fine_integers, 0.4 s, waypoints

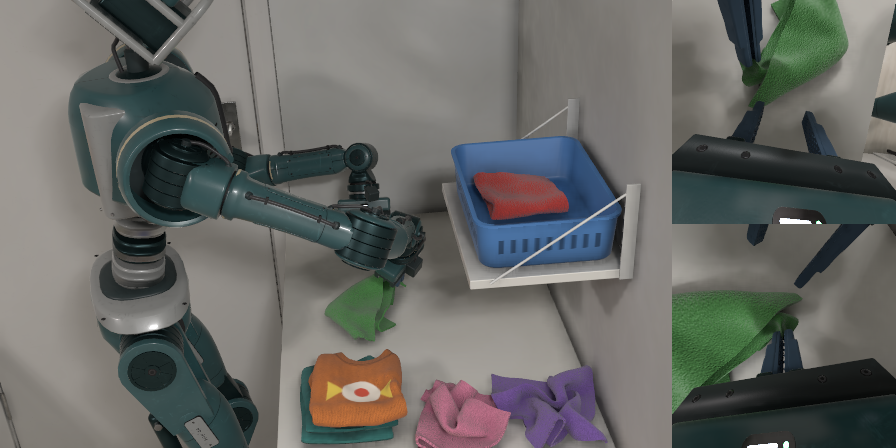R 474 11 808, 9 52 -85, 78 49 38, 4. L 436 99 827, -13 -40 -91, -96 29 1, 54. Base. Camera -25 -1564 1845, 20 85 -48, 96 -27 -8
47372,1127,80799,-12867,-25706,-7864,409,43585,9913,82690,16491,-22239,3560,5422,0,0,0

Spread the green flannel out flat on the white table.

47371,1125,80799,-12881,-25701,-7875,371,44354,9692,82533,16447,-22121,3545,5422,2,-2,3
